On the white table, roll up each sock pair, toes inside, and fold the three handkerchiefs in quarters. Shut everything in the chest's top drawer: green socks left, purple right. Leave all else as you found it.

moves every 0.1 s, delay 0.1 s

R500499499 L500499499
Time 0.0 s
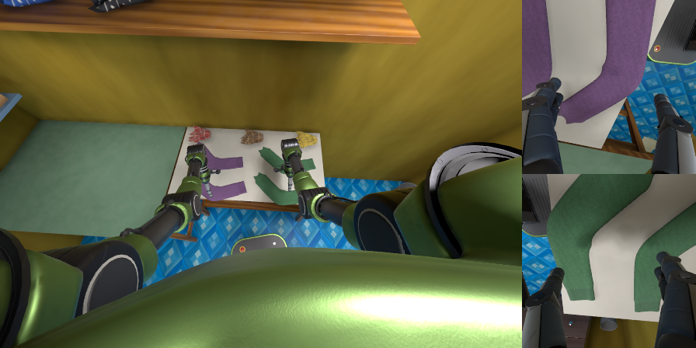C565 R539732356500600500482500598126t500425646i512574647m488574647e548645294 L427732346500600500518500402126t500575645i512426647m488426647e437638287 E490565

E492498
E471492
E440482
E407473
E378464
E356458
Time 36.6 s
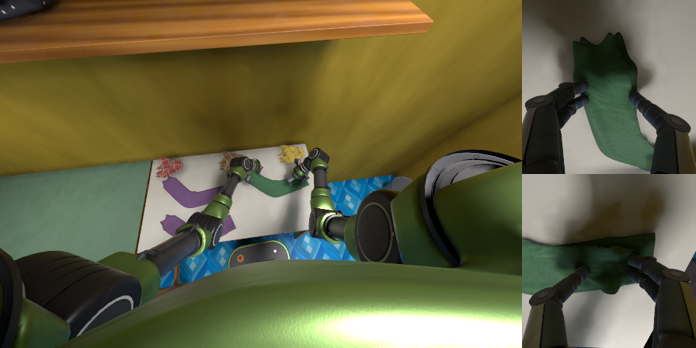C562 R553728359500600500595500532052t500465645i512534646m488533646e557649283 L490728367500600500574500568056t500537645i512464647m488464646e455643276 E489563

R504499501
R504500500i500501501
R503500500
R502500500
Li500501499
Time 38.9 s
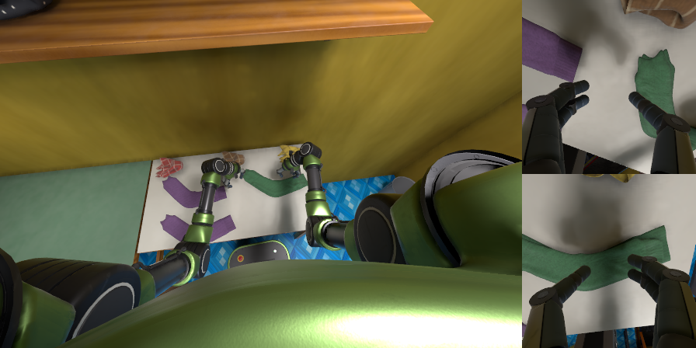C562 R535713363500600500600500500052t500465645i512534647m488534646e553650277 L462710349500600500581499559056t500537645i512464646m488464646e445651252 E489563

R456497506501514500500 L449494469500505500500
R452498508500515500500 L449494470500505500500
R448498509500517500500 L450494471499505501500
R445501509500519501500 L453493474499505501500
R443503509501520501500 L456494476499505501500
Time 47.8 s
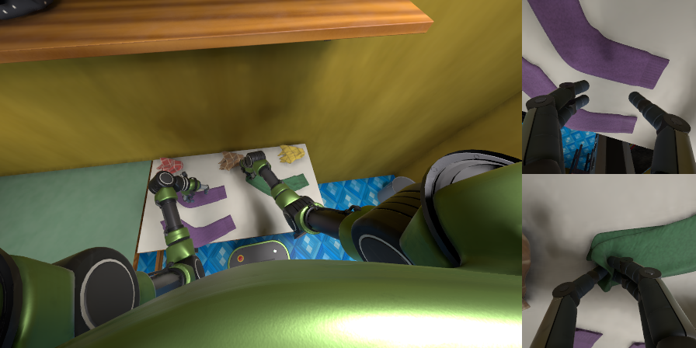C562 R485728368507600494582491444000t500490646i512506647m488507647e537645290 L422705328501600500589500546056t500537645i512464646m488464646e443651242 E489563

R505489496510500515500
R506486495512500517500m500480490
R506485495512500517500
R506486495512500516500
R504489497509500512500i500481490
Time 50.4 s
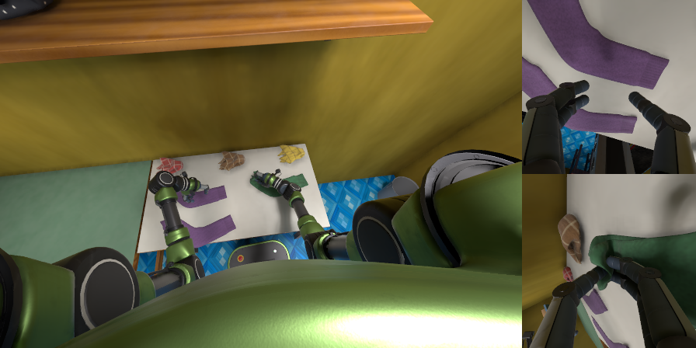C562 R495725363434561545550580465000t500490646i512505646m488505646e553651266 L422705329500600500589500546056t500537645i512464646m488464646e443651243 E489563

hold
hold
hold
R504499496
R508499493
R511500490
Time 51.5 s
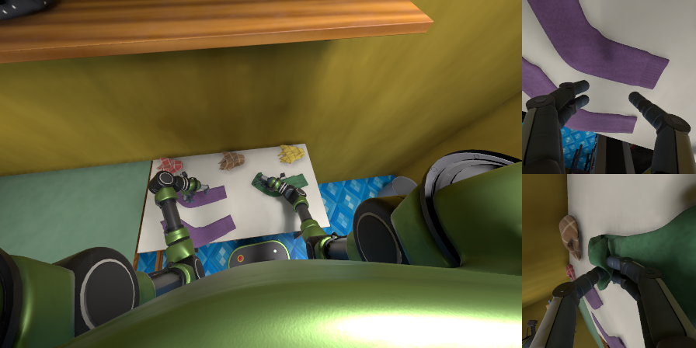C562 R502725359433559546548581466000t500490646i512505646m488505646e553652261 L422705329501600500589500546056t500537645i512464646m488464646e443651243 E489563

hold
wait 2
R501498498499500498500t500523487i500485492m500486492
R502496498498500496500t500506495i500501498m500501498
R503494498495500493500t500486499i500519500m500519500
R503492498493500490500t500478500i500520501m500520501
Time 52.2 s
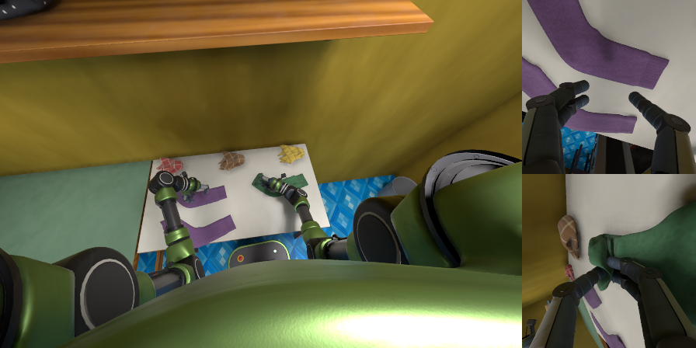C562 R502725358435561545551579465000t500490645i512507646m488507646e554652258 L422705329500600500589500546056t500537645i512464646m488464646e443651243 E489563

R503492498491500487500t500476501i500524501m500524501
R503492498491500486500t500487500i500513500m500513500
R502492499491500485500t500496500
R502493499490501485500
R501493500490501485500t500501500
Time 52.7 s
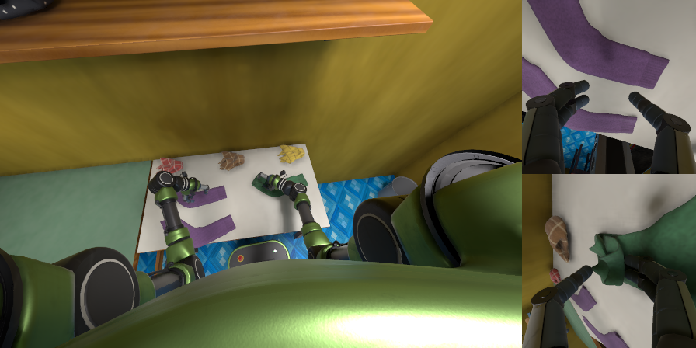C562 R503722357447577536564564457046t500468645i512530646m488531646e554651253 L422705329501600500589500546056t500537645i512464646m488464646e443651243 E489563

R500492501490501485500
R499493501490500486500
R499493501490500485500
R498493501490500485500
R498493501490500485500
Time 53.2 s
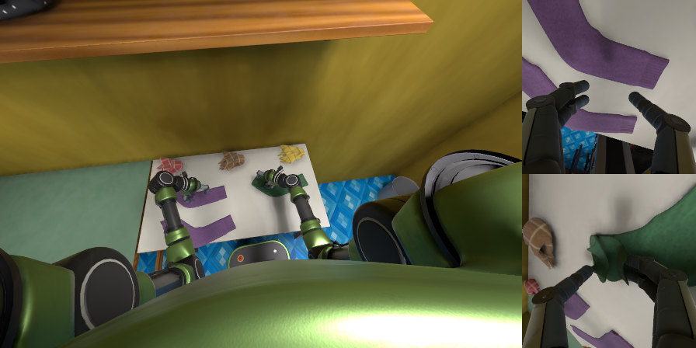C562 R504720358465590525575543449046t500468645i512531646m488531646e555651255 L422705329500600500589500546056t500537645i512464646m488464646e443651243 E489563

R498493501490500486500
R498494501490501487500
R498495502492501489500
R499497501494501491500
hold
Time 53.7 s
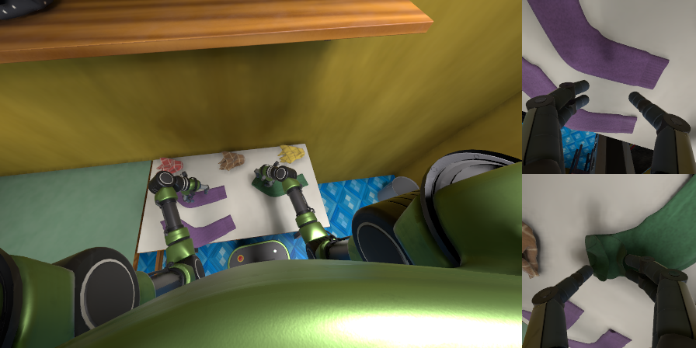C562 R503718358483598512580521444046t500468645i512531646m488531646e553652261 L422705329500600500589500546056t500537645i512464646m488464646e443651243 E489563

R500498499498500497500
hold
hold
hold
hold
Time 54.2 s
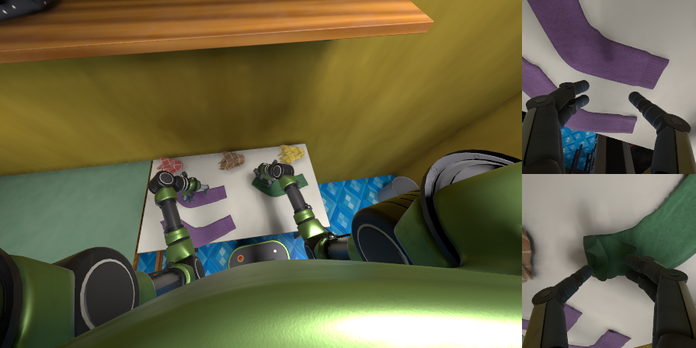C562 R503718358486598510581517444046t500468645i512531646m488531646e553652262 L422705329501600500589500546056t500537645i512464646m488464646e443651243 E489563

R497500502498500498500
R493501504497500496500
R488502507494499492500
R486503509493499490500
R486505510492500489500
R487509508492500489500
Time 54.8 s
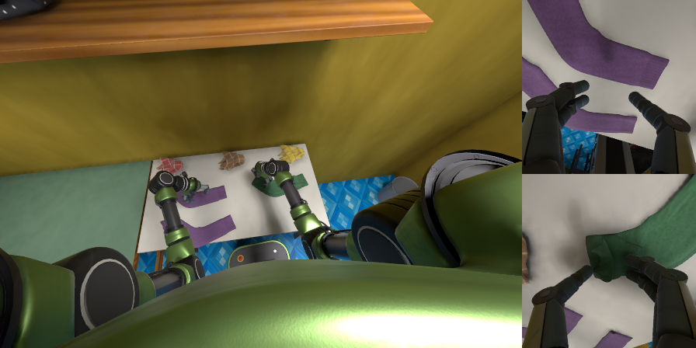C562 R500719361494600504582507444046t500468645i512531646m488531646e549651271 L422705329500600500589500546056t500537645i512464646m488464646e443651243 E489563

R490513506493500490500
R492515504494500492500
R495514503496500494500
R497513501497500495500
hold
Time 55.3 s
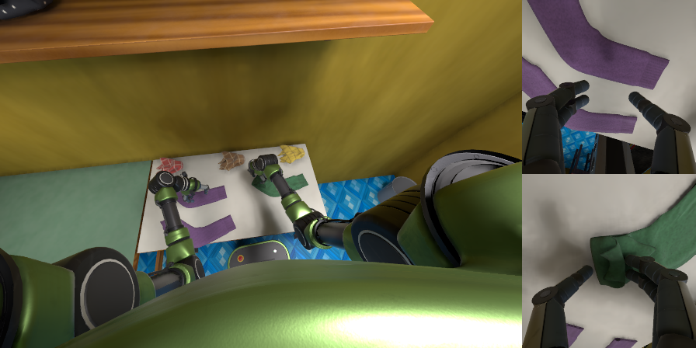C562 R496724363507600495582492444046t500468645i512531646m488531646e544649280 L422705328501600500589500546056t500537645i512464646m488464646e443651242 E489563

hold
hold
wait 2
R501500500
R501501500
R501502500
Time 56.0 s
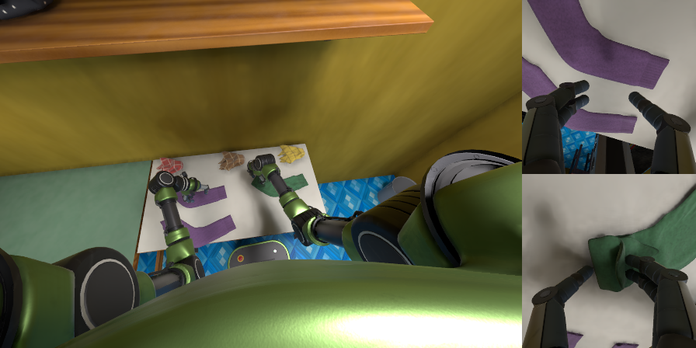C562 R496726363509599494582490444046t500468645i512531646m488531646e543649281 L422705328501600500589500546056t500537645i512464646m488464646e443651242 E489563

R500502499
R500502499
R500502499
R500503499
R501503499
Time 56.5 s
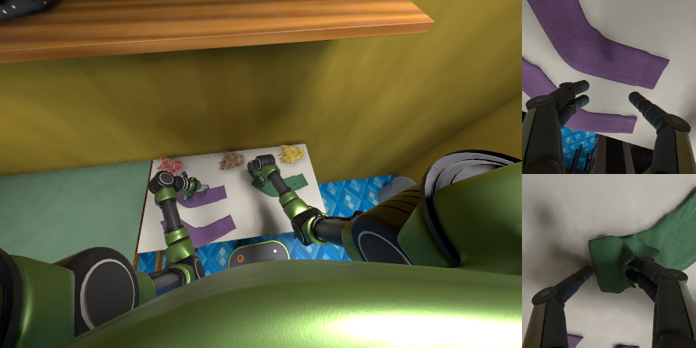C562 R496727363509599494582490444046t500468645i512531646m488531646e543649281 L422705328501600500589500546056t500537645i512464646m488464646e443651242 E489563

R501503499
R501502499
R501502499
R500503499
R500503499i500500501m500500501
R501499499
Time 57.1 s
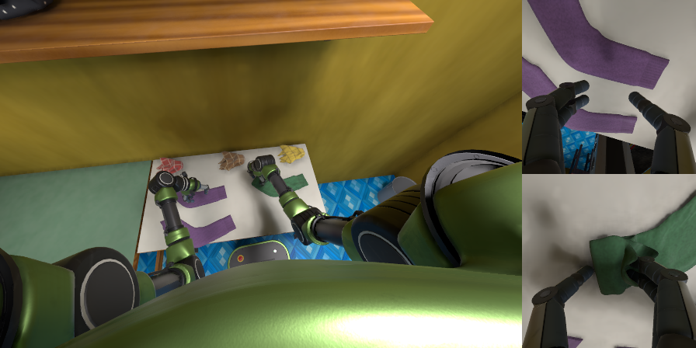C562 R496728363508599494582490444045t500469645i512531646m488531646e543649282 L422705328501600500589500546056t500537645i512464646m488464646e443651242 E489563

R501499499
Rm500499500
hold
hold
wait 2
R502501498t500503500i500496500m500496500
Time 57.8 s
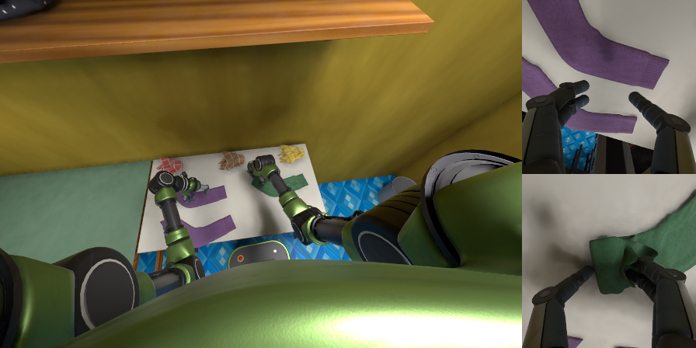C562 R496728363509599494582490444045t500469645i512530647m488530647e543649281 L422705328501600500589500546056t500537645i512464646m488464646e443651242 E489563

R503501497t500511500i500489500m500489500
R504500497501500502500t500506499i500495499m500495499
R505499496502500504500t500514496i500488497m500488497
R505499496505500508500t500522491i500481494m500481494
R505498496508500512500t500522491i500481494m500481494
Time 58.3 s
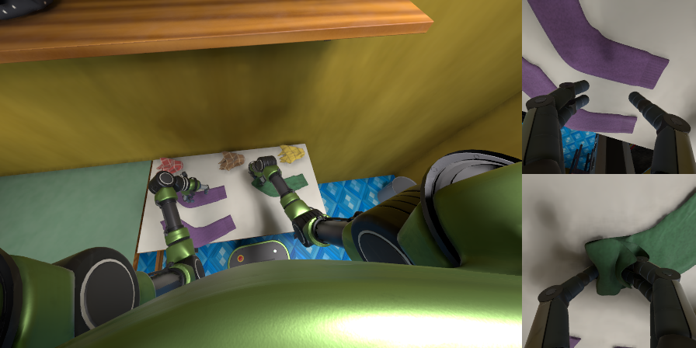C562 R497728362505600496582493444015t500485642i512517645m488517644e545649279 L422705328501600500589500546056t500537645i512464646m488464646e443651242 E489563

R506497495511500516500i500486496m500486496
R507496495513500518500t500506499i500493499m500493499
R506495495514500520500t500502501i500497500m500497500
R506496496515500520500t500500502i500499501m500499501
R505496496515501521500t500499502i500500501m500500501
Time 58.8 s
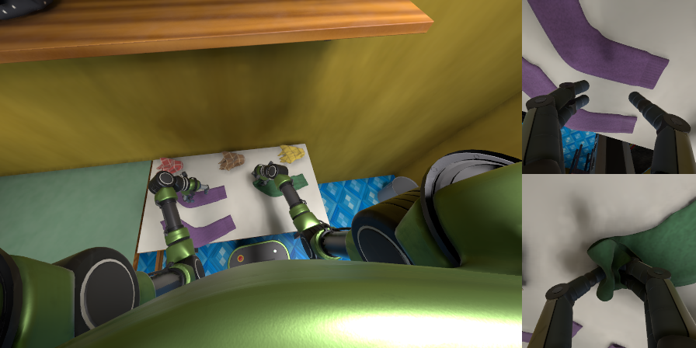C562 R499727361481597512581523445005t500490642i512511644m488511644e551651266 L422705328501600500589500546056t500537645i512464646m488464646e443651243 E489563

R505497497515501521500t500498502i500501501m500501501
R505497497514501521500t500498502
R505498497514500520500t500498501i500501501m500501501
R505498497514500519500
R504498498513501517500t500499501
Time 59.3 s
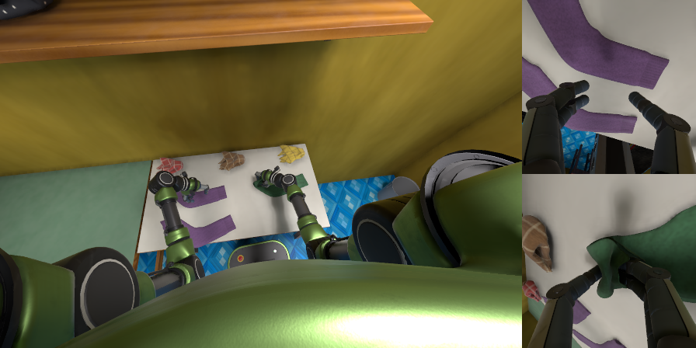C562 R500726360455584529570554452009t500486644i512513646m488513646e554652259 L422705329501600500589500546056t500537645i512464646m488464646e443651243 E489563

R503498499509501512500t500499501m500501501
hold
hold
hold
R500499499
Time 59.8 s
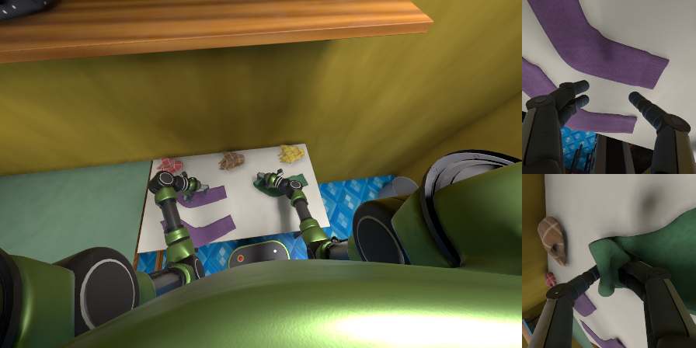C562 R500725360447577536563564456011t500485645i512513646m488514647e554652258 L422705329501600500589500546056t500537645i512464646m488464646e443651243 E489563

hold
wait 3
R501499498498500497500i500501500
R503499497496500493500t500495500i500505501m500505500
R504498496493500489500t500487501i500514501m500513501
R505497496492500487500t500482500i500518500m500518500
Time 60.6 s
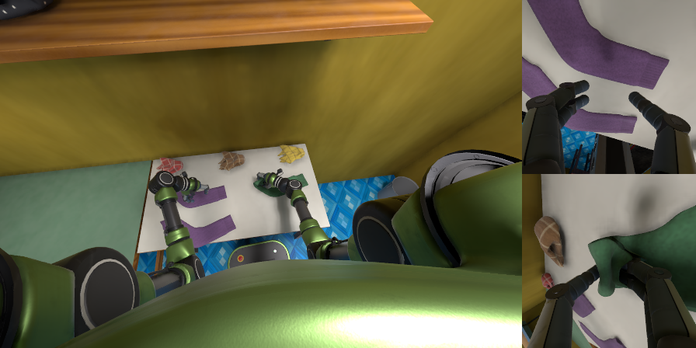C562 R501725359451581533567559454020t500480646i512518647m488518647e554652257 L422705329500600500589500546056t500537645i512464646m488464646e443651243 E489563

R505496496491500486500i500516500m500516500
R506496495491500486500i500514500m500514500
R507496495491500487500i500511500m500512500
R507497495492500489500i500509500
R508497495493500490500m500507500
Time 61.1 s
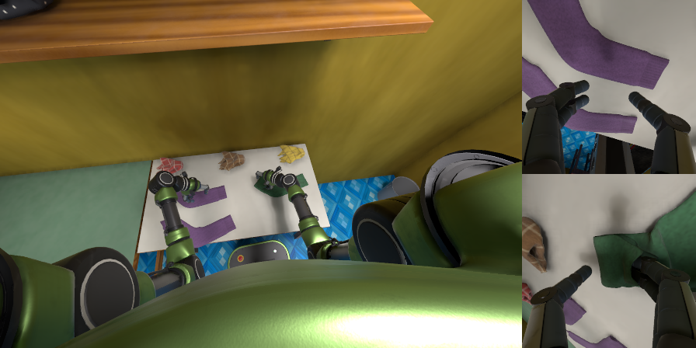C562 R503724357467592522576540448052t500466645i512535646m488535646e554652256 L422705329501600500589500546056t500537645i512464646m488464646e443651243 E489563

R508497495494500491500m500504500
R509498494495500493500i500501500m500502500
R509498493496500494500i500498500m500498500
R510500493497500495500i500496500m500496500
R509500493498500496500i500496500m500495500
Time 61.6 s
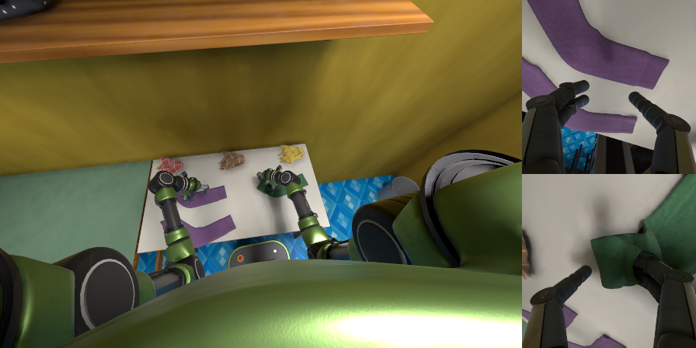C562 R507724355477596516580527446052t500466645i512535646m488536646e555651256 L422705329501600500589500546056t500537645i512464646m488464646e443651243 E489563

R509501494
R507501494
hold
R503500497
hold
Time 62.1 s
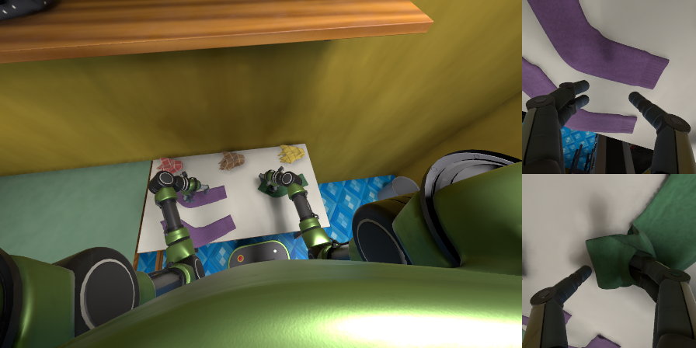C562 R509724354479597515580526446050t500466645i512533646m488533646e555651255 L422705329501600500589500546056t500537645i512464646m488464646e443651243 E489563

hold
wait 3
R498500500
R496500502
R493500504
R491499506
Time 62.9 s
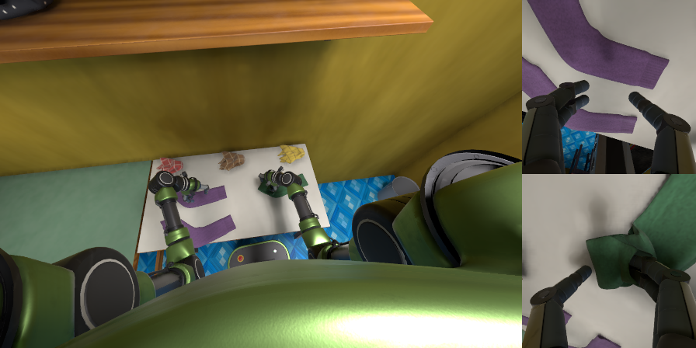C562 R509724354479597515580526446050t500466645i512533646m488533646e555651255 L422705329500600500589500546056t500537645i512464646m488464646e443651243 E489563

R489500508
R487500509
R486500509
R486499508
R486499508
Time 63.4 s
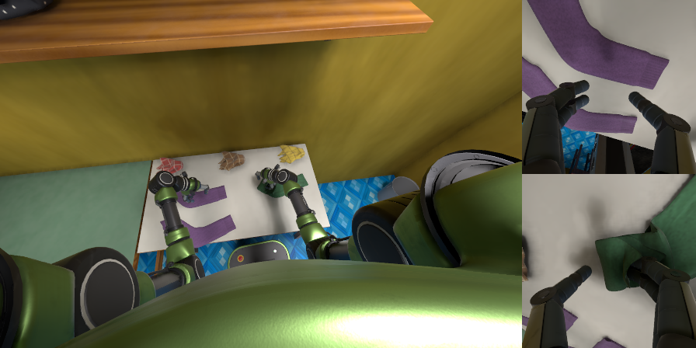C562 R504724357479597515580526446050t500466645i512533646m488533646e554652260 L422705329500600500589500546056t500537645i512464646m488464646e443651243 E489563

R486499509
R487500509
R487500509
R487500509
R488500508
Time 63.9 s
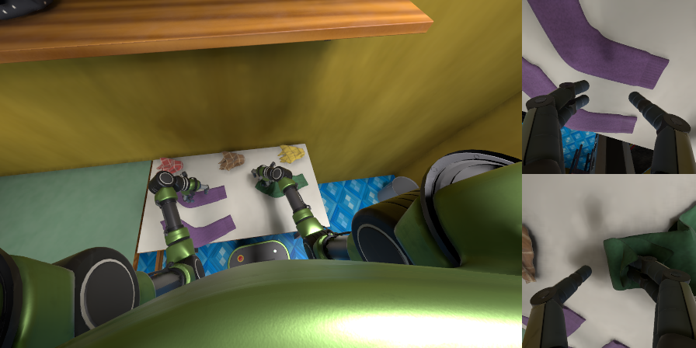C562 R498724361479597515580526446050t500466645i512533646m488533646e552651265 L422705329500600500589500546056t500537645i512464646m488464646e443651243 E489563

R490499507
R492499505
hold
hold
hold
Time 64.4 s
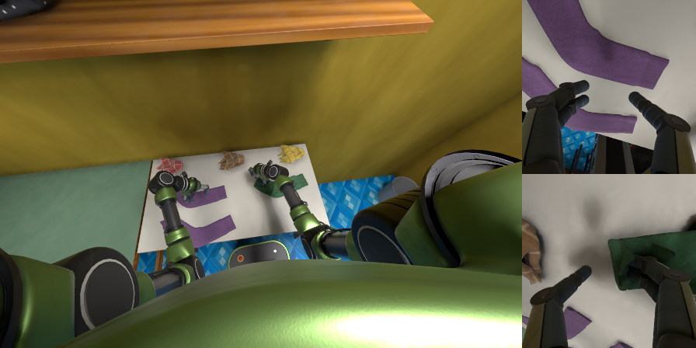C562 R495724363479597515580526446050t500466645i512533646m488533646e551651268 L422705328501600500589500546056t500537645i512464646m488464646e443651243 E489563

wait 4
R501496499498500498500t500503500i500497500m500497500
R502492499495500495500t500505500i500490500m500490500
R501487499493501491500
R501485499491501488500t500505500i500496500m500495500
R500485499490501486500t500505500i500497500m500497500
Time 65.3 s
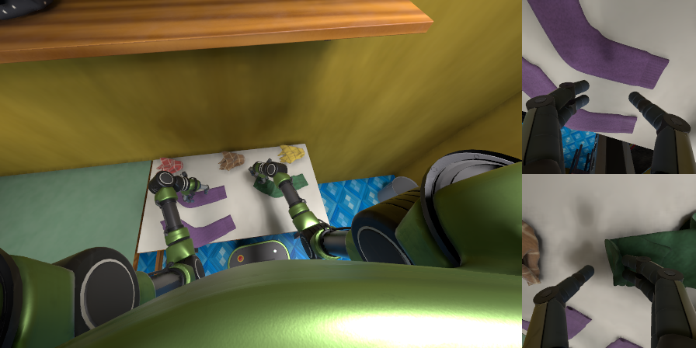C562 R495721363488599508582514444036t500472645i512525646m488525646e549651270 L422705328500600500589500546056t500537645i512464646m488464646e443651242 E489563

R499486501489500485500t500502500i500501500m500501500
R498488502489500484500t500504499i500496500m500496500
R497490502490500485500t500502500i500498500m500499500
R497493501493501489500t500505499i500497500m500497500
R498495500t500499500i500501500m500501500
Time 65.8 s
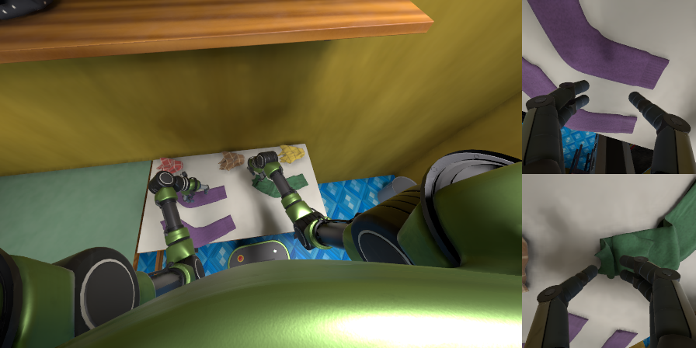C562 R495717364507600495582492443029t500476645i512523646m488523646e544649279 L422705328501600500589500546056t500537645i512464646m488464646e443651242 E489563

Rt500499500i500501500
Rt500499501
hold
hold
R497501502500499501500t500501500i500499500m500499500
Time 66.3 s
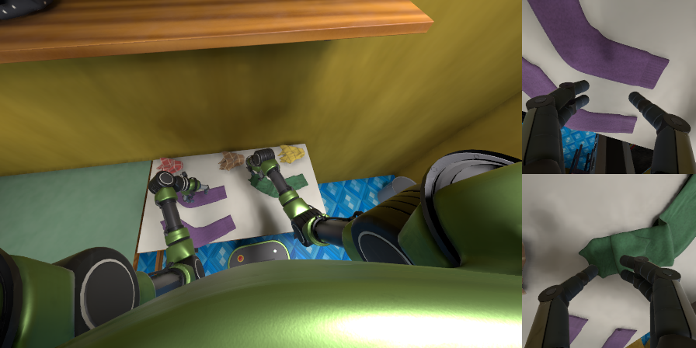C562 R495717364509599494581489443030t500476646i512523646m488523646e543649280 L422705328501600500589500546056t500537645i512464646m488464646e443651242 E489563

R494502504t500507498i500495499m500495499
R490504507501499502500t500502499i500499500m500499500
R488507508t500507498i500496499m500495499
R488510508502499502500t500498501i500500501m500500501
R490513507t500502500i500498500m500498500
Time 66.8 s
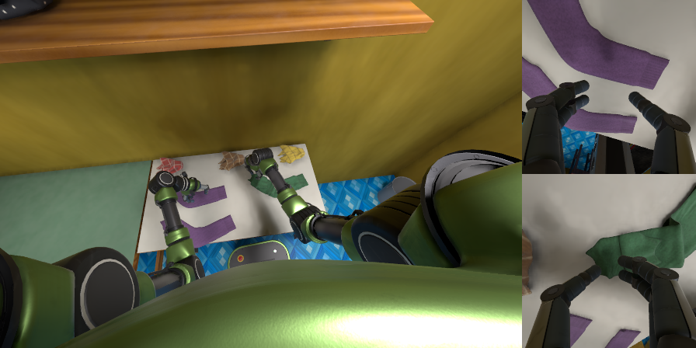C562 R491719366507600495582491444021t500481644i512520646m488520646e541648284 L422705328501600500589500546056t500537645i512464646m488464646e443651242 E489563

R492515505t500497501i500500501m500501501
R495517503501500501500
R497516502
R499514500
R500509500
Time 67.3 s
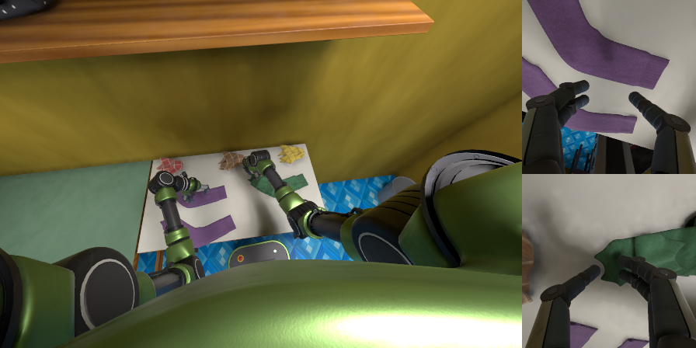C562 R489725368506600496583493444024t500479645i512520647m488521647e540647286 L422705328501600500589500546056t500537645i512464646m488464646e444651242 E489563

hold
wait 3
R500500499
R500501499
R500502499
hold
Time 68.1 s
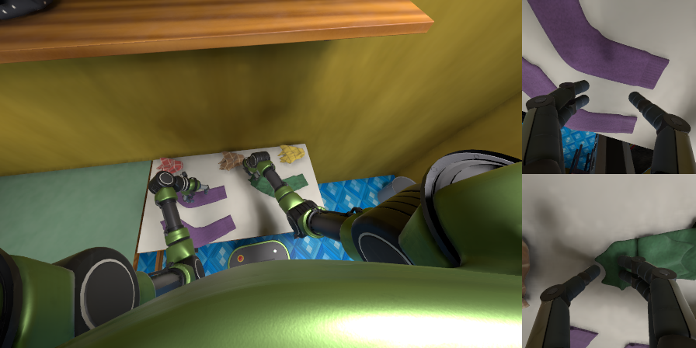C562 R488727368506600496582493444024t500479645i512520647m488521647e539647287 L422705328501600500589500546056t500537645i512464646m488464646e443651242 E489563

R501502499
R501502499
R501503499
R500502500
R500502500
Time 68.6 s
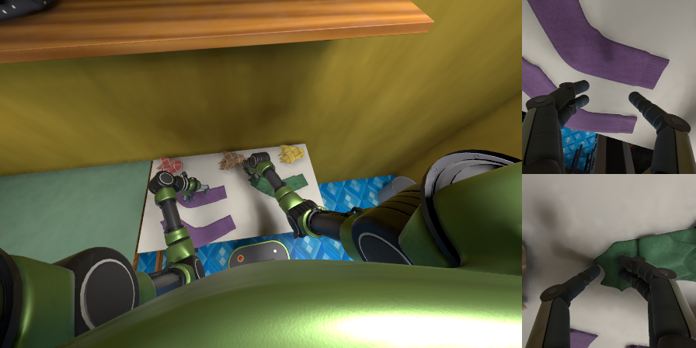C562 R489728368506600496582493444024t500479645i512520647m488521647e539646287 L422705328501600500589500546056t500537645i512464646m488464646e443651242 E489563

R500502500
R500503499
R501503499
R501499499t500499501
Rt500498501
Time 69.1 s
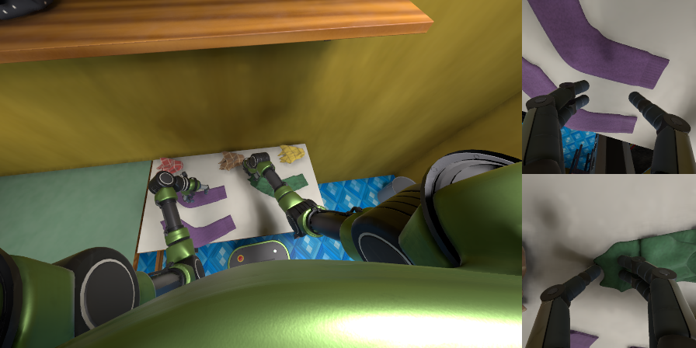C562 R488729369505600496583493444024t500480645i512520647m488521647e539646288 L422705328501600500589500546056t500537645i512464646m488464646e443652243 E489563

Rt500498501
hold
hold
Rt500498501
Rt500502501i500496500m500496500
R502501498t500505500i500495500m500494500
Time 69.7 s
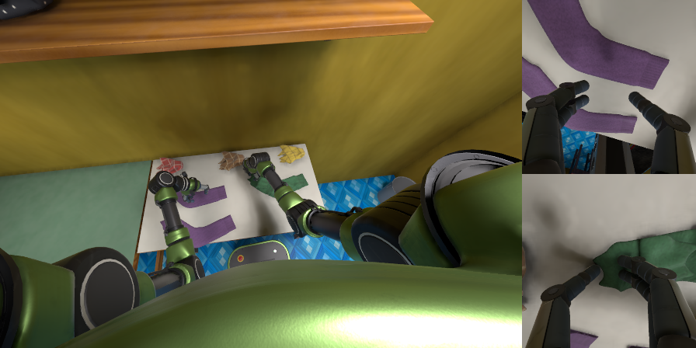C562 R488728368506600496583493444024t500479646i512519647m488520647e539646288 L422705328501600500589500546056t500537645i512464646m488464646e443651242 E489563

R503501497500501501500t500506500i500495500
R505501496502501503500t500506500i500495500m500494500
R506500495504501506500t500506500i500495500m500494500
R506500495507500510500t500506500i500494500m500494500
R507499495510500514500t500506500i500494500m500494500
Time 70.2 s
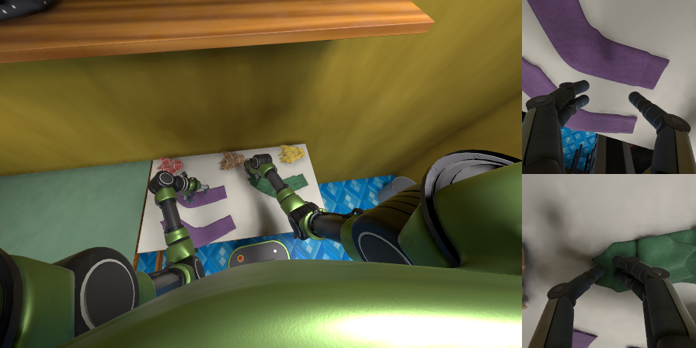C562 R490728367500600500582500443007t500487646i512512647m488511647e542648284 L422705328501600500589500546056t500537645i512464646m488464646e444651242 E489563

R507499494512500517500t500506500i500495500m500494500
R507499494513500518500t500506500i500494500m500494500
R506499495513500518500t500506500i500494500m500494500
R505500496512500516500t500506499i500494499m500494499
R504500498509501512500t500503499i500498499m500498499
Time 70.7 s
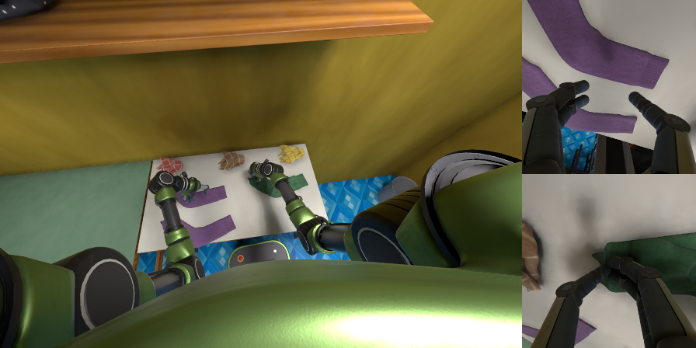C562 R491728366477596515579528446000t500494647i512505647m488505648e549651272 L422705328501600500589500546056t500537645i512464646m488464646e443651243 E489563

Rt500511494i500492496m500491496
Rt500519489i500485492m500485492
R501499499t500525484i500480489m500480489
Rt500523486
Rt500521487i500483491
hold
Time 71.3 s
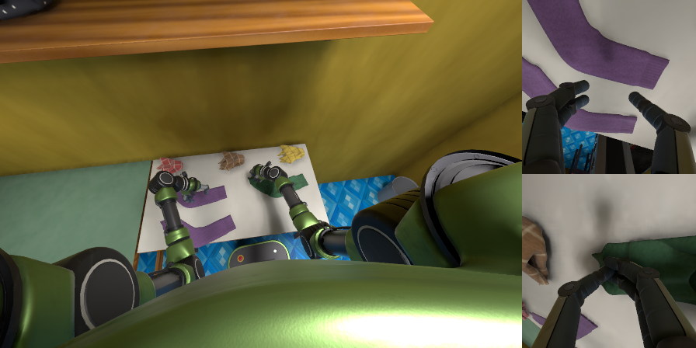C562 R492728366472594520577535446000t500500644i512502645m488502646e550651270 L422705328501600500589500546056t500537645i512464646m488464646e443651242 E489563

hold
R498499500500499500500
R495499502t500514491i500488494m500488493
R493499504t500497498i500503498m500503498
R491499505t500485501i500513500m500516500
R490498506t500479502i500519501
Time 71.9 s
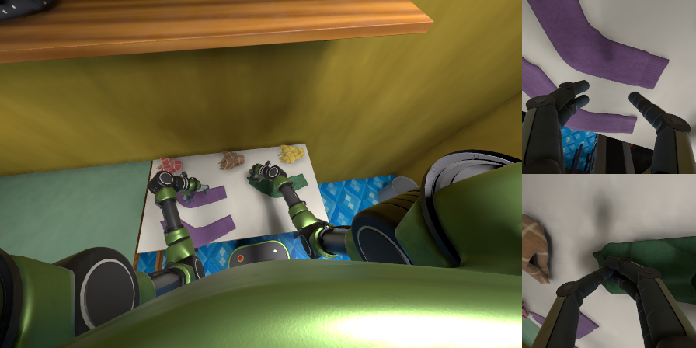C562 R490728367472594519578534447000t500495643i512506644m488506645e549651272 L422705328501600500589500546056t500537645i512464646m488464646e443651242 E489563

R489498507499500499500t500481503m500517502
R488498508498500498500i500511501
R487498509497500497500i500508501m500508501
R486500509496500494500m500506501
R485500510495500492500i500504501
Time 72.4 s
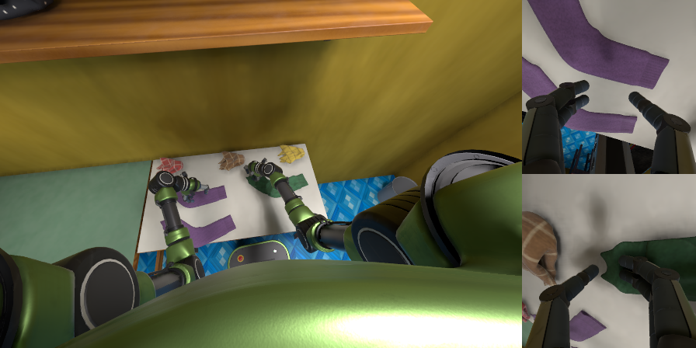C562 R485727371475595517579530446030t500477646i512523646m488523646e546650278 L422705329500600500589500546056t500537645i512464646m488464646e443652243 E489563

R484501510493500489500
R483502511491500487500i500501501
R484502511490500486500
R485503510489500485500i500499500m500499500
R488503508490500486500i500498500
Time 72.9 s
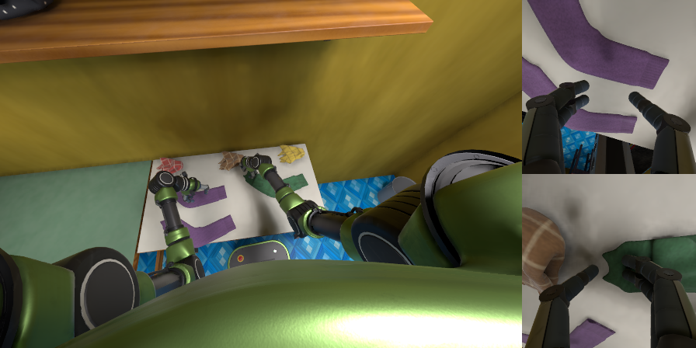C562 R479728375492600505582510444033t500476646i512526647m488526647e537645290 L422705329500600500589500546056t500537645i512464646m488464646e443652243 E489563

R491502505492500488500i500497500m500498500
R495501503m500497500
Ri500496500
R500500500499500499500m500496500
Rm500497499
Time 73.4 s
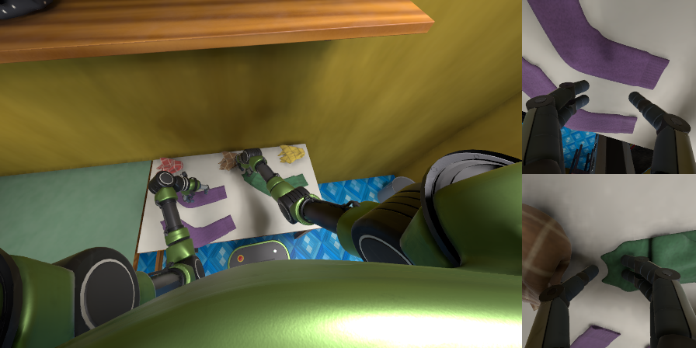C562 R477728376503600498583496444030t500476646i512523647m488524647e532641297 L422705328501600500589500545056t500537645i512464646m488464646e444651242 E489563

Ri500497499m500497499
hold
Rm500499500
R501499498t500505500i500495500m500495500
R502499498499500498500
R503500497498500497500t500505500i500495500m500495500
R504500497498500496500t500506500i500495500m500495500
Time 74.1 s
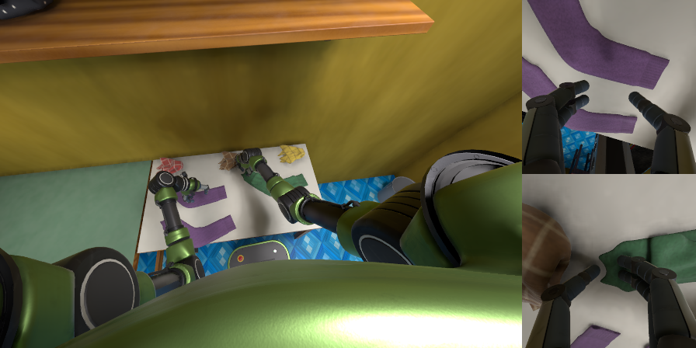C562 R477728375504600497583495444021t500480646i512518647m488518646e531641298 L422705328501600500589500546056t500537645i512464646m488464646e444651242 E489563

R504500497497500496500t500505500i500495500m500495500
R504500497497500496500t500506500i500495500m500495500
R504500497t500506500i500495500m500495500
R504500496t500506500i500495500m500495500
R505501496t500506500i500495500m500495500
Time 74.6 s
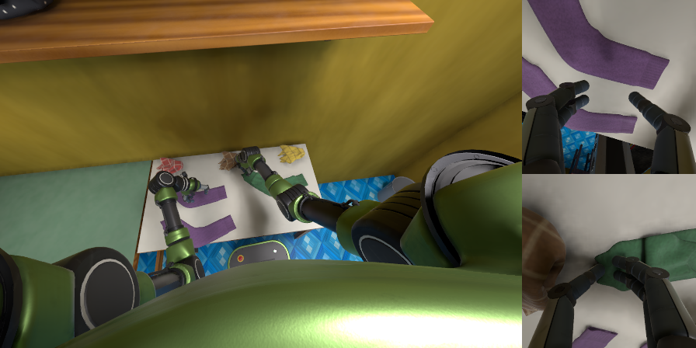C562 R479728375509599494582489444007t500488646i512511647m488512647e530640299 L422705328501600500589500546056t500537645i512464646m488464646e444651242 E489563

R505501496t500506500i500495500m500495500
R505501497t500506500i500495500m500495500
Rt500506500i500495500m500495500
Rt500506500i500494500m500494500
Rt500506499m500493499
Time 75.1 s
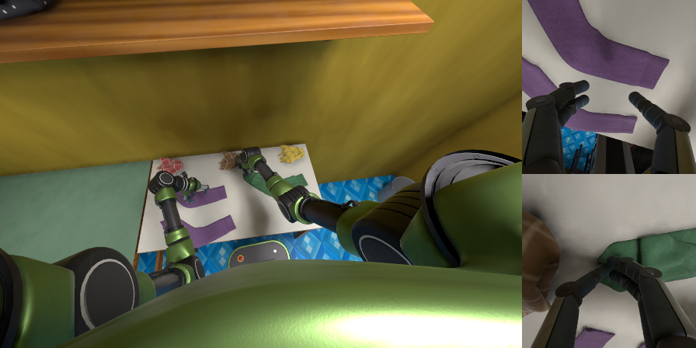C562 R480728374509599494582489444000t500493647i512506648m488507648e531641298 L422705328501600500589500546056t500537645i512464646m488464646e444651242 E489563

R502502498t500513494i500491496m500490496
Rt500522487i500483491m500482491
Rt500529482i500477487m500477487
hold
Ri500478488
